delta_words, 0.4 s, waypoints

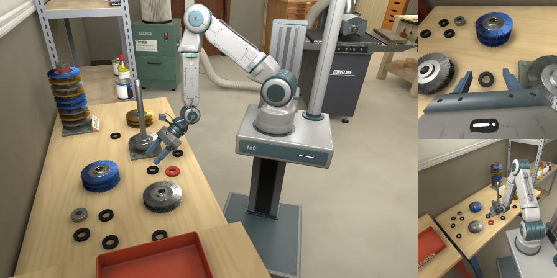R -215 665 954, -66 64 -39, -51 0 86, 70. Base. Camera 730, 1 52 85, 100 -1 0

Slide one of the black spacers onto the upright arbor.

R left 3 down 11 near 11 cw 1 B500500500
